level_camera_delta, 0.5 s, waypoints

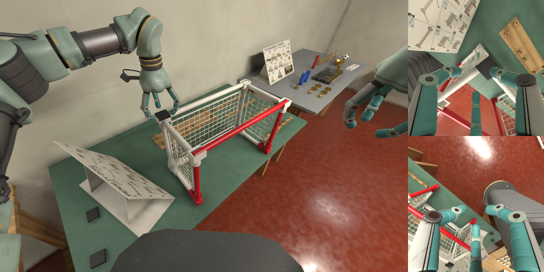R 348 232 277, 0 100 0, -57 0 -82, 41, tips 0 -29 147, 25 15 147, -25 14 146. L -148 340 475, -1 100 0, -44 0 90, 60, tips 0 37 146, 33 -20 147, -33 -19 147. Base. Head 3 44. Camera 715, 0 70 72, 100 0 0

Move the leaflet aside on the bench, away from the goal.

R499500501t500500500i500500500m500500500 L436531404502400500501t500500500i500500500m500500500 B500500500
